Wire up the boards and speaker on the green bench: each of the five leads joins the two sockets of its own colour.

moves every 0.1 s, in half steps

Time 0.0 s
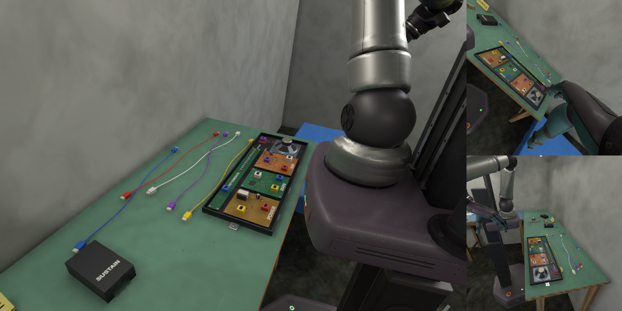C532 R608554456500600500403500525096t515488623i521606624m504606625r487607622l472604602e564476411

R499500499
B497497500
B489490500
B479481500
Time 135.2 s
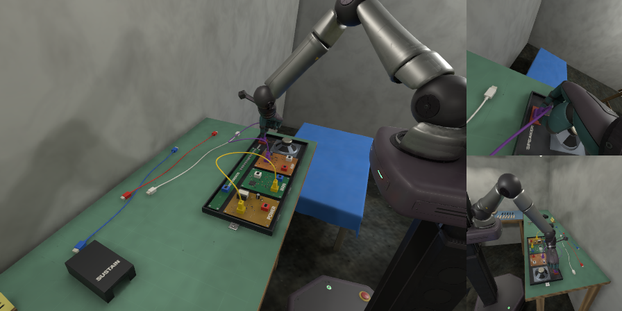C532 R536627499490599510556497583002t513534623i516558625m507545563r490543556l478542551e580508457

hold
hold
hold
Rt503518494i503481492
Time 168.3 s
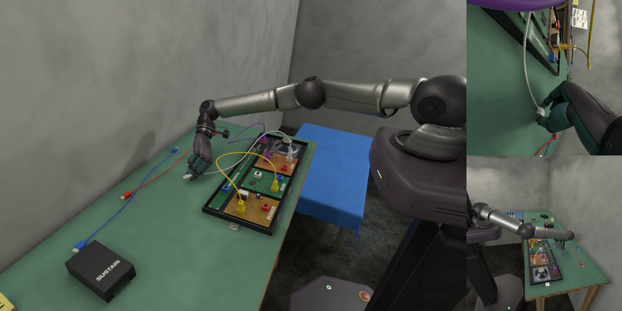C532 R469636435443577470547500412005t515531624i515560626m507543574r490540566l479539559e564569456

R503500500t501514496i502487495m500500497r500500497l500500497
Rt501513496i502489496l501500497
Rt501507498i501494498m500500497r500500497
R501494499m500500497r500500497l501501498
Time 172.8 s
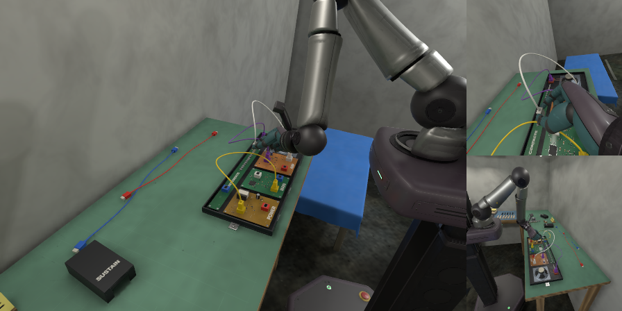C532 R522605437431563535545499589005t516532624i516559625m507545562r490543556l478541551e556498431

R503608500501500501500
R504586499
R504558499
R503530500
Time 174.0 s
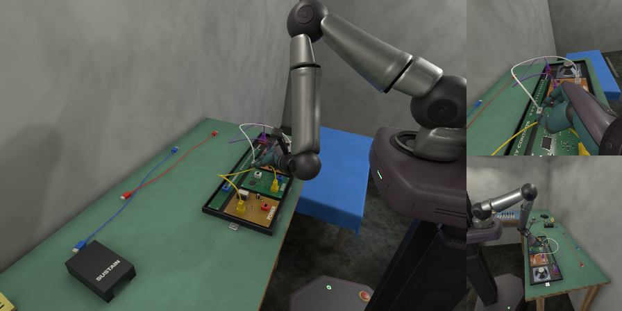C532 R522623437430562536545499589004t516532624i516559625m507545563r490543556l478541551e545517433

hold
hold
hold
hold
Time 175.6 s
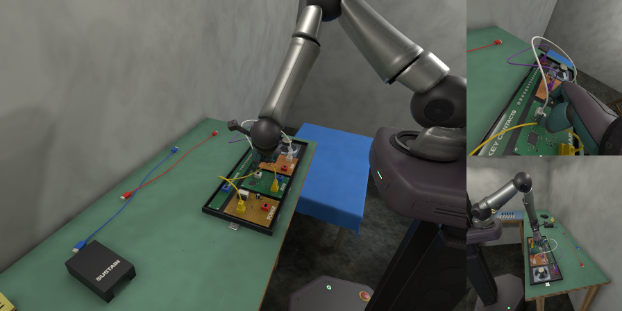C532 R523626437484598513544495590005t515531624i516558625m507544565r490543558l478541553e556504436

R496492501481502468500
R501486499491500487500
R512484495500500503500
R519488491504500510500
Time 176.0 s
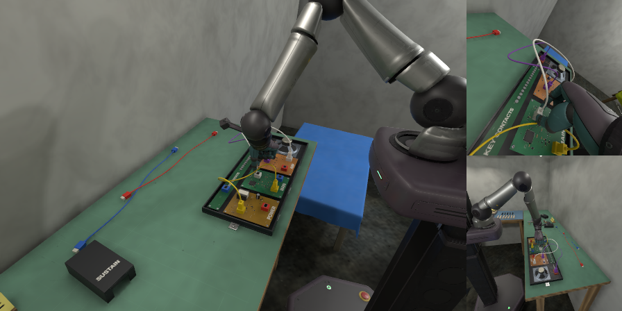C532 R524624436496600506544497590005t515531624i516558625m506544566r490542558l479540553e557503437

R520494489507500510500
R519498491505500509500
R513500493
hold
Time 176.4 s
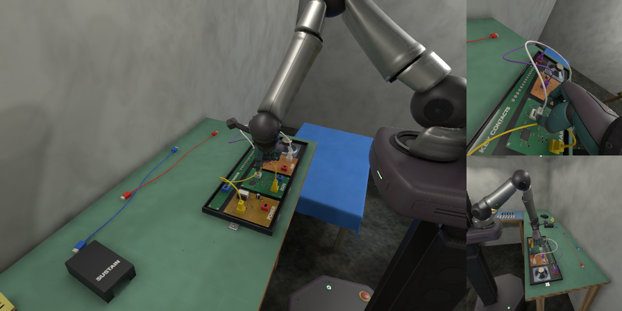C532 R526624435491599509544496590005t515531624i516558625m506544566r490542558l479540553e558502436

R504498499500500500500
R503498500
hold
hold
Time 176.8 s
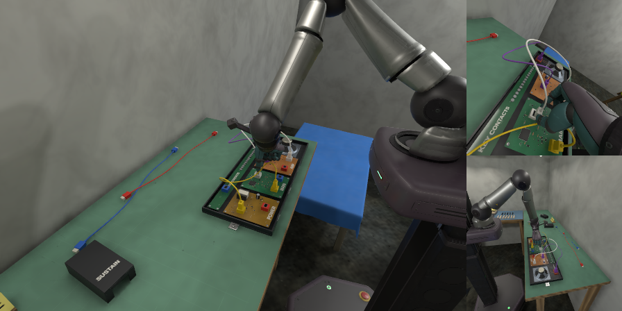C532 R526624435491599509544496590005t515531624i516558625m506544566r490542558l479540553e558501436

hold
hold
hold
hold
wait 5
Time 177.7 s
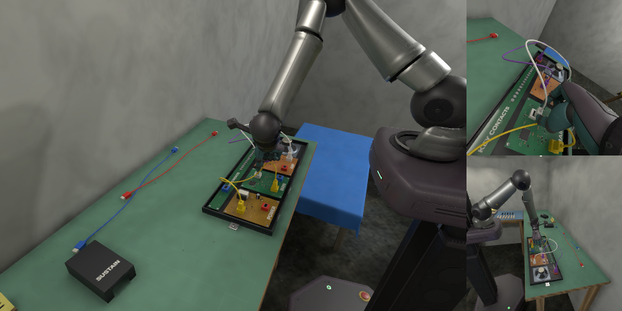C532 R526624435491599509544496590005t515531624i516558625m506544566r490542558l479540553e558501436

R501500501504500507500
R503500503505500514500
R504504502505498514500
R503506500
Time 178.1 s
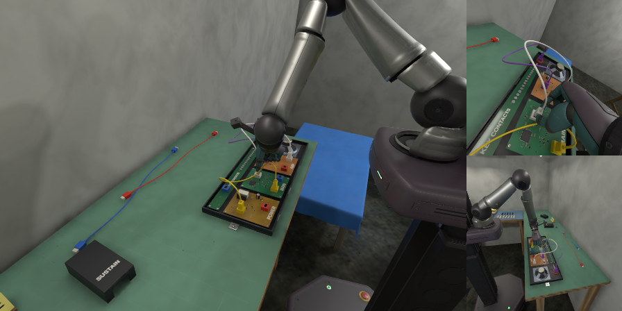C532 R526625435485598511544497590005t515531624i516558625m506544566r490542558l479540553e558501436

R503508500
R501506501
R503504500
R500504497t500507498i501493498
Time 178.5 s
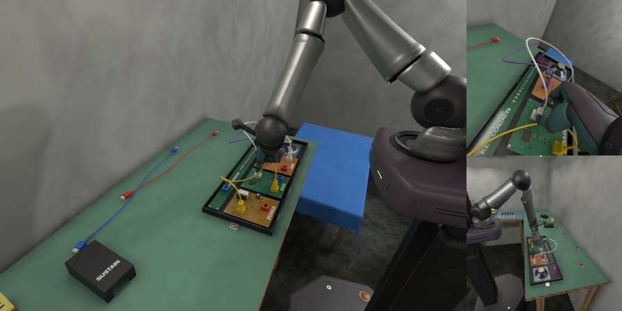C532 R526625435484598511544497590005t515531624i516558625m506544566r490542558l479540553e557502436

R501504499t500508498i501492498m500500499l500501499
Rt500509497i501491497m500500498r500500498
Rt501510497i502489497l500501498
Rt501512497i502488496m500501498
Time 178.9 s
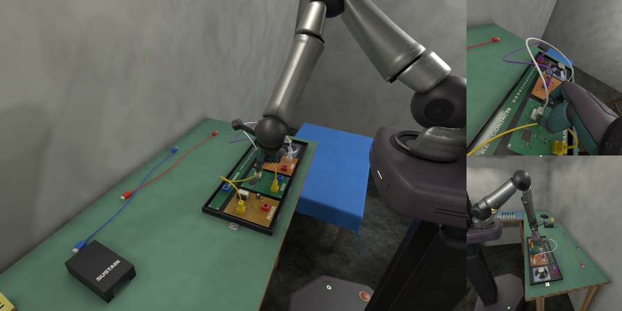C532 R526626435484598511544497590004t515532624i516558625m506544564r490542557l478542552e557502436

Rr500501499
Ri502488496
Rt501513497
hold
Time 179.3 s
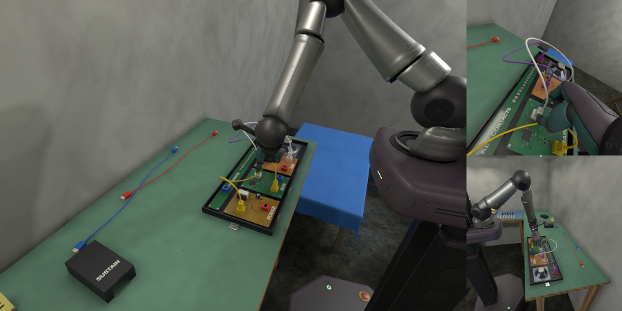C532 R526625435484598511544497590004t515532624i516558625m506545563r490543556l478542551e557502436

R500506500500502500500t502522492i503478491m500499501r500499500
R500510500500506500500t504534485i506467483
R500514503501502499500t505536482i505465479
R498514504503492497500t505536482i503465479m500500499r500501500
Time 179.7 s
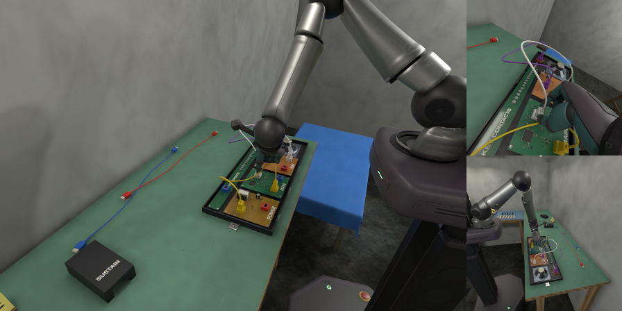C532 R526626435484598512545496589002t513533624i517557625m506544564r490542556l478542551e556503436

R501514504501488499500
R501516504496494501500r500501499
R500516503494506503500
R499516501497518500500
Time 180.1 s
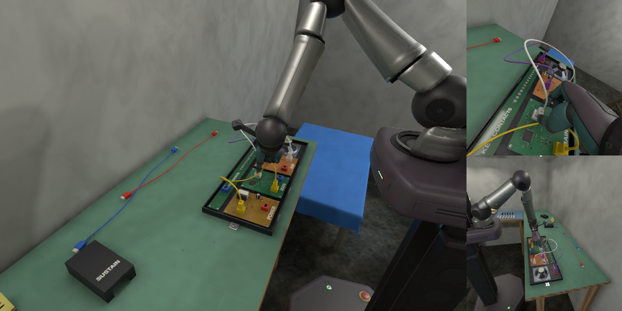C532 R526626436483598511544497590002t513533624i516556625m506545563r490543556l478542551e557502436

R499516499499528499500
R499516496497532500500
R499516496499526499500
R500516497503516497500
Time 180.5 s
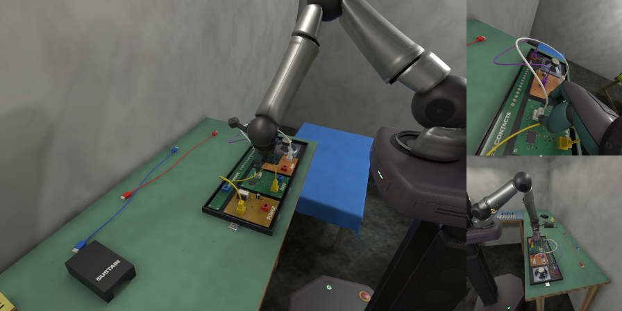C532 R525626435485598513557497582002t511534623i517557625m506545563r490543556l478542551e556504436

R500518497504502496500
R501518501500486497500
R501516501497480500500
hold
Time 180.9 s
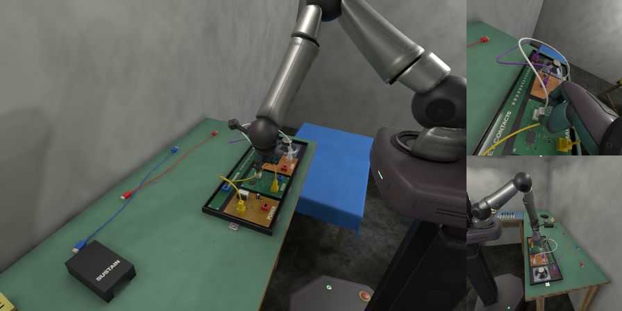C532 R525626435486598514554496584002t511534623i517557625m506545563r490543556l478542551e555504435

R501516501
hold
hold
R501516501499498499500
R501516501501488499500
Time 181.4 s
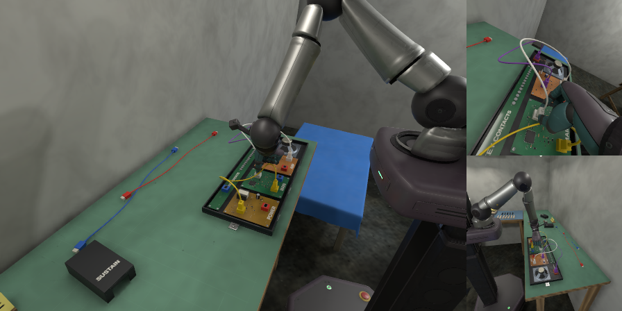C532 R525626436485598513551496586002t511533623i517557625m506545563r490543556l478542551e555504435

R503516503503478497500
R501518504497480500500
R500518506491494502500
R500516503493514501500
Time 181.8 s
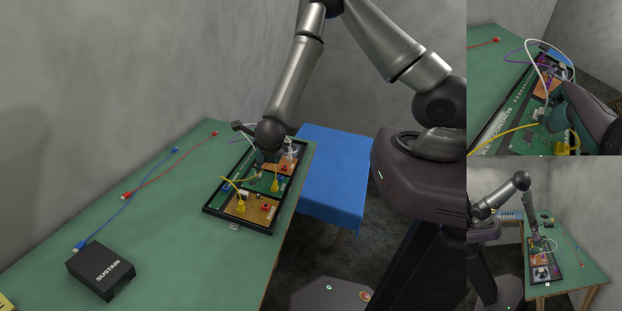C532 R526626436483598511544497590002t512533624i516556625m506545563r490543556l478542551e556502435

R500516500497532500500
R499516496499542499500
R499518496497542500500
R500518494500530497500
